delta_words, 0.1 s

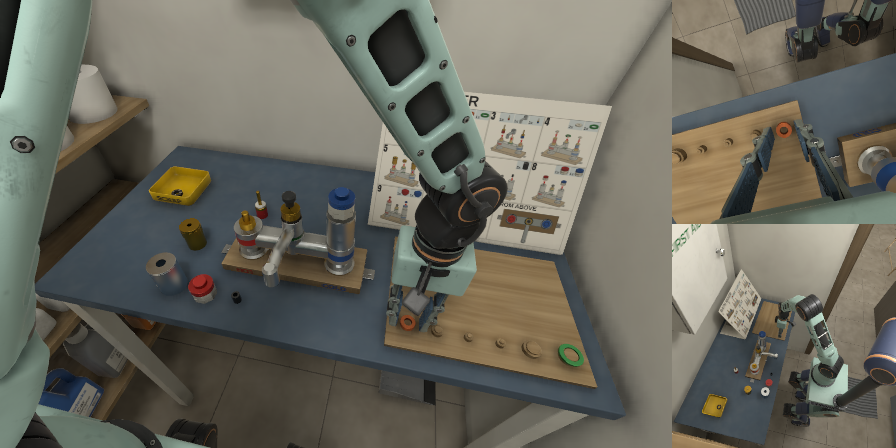R 132 486 261, -1 100 0, -98 -1 21, 38. Base. Camera 528, 1 71 70, 100 -2 0

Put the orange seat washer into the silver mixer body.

R down 2 tipaway 0 B500500500
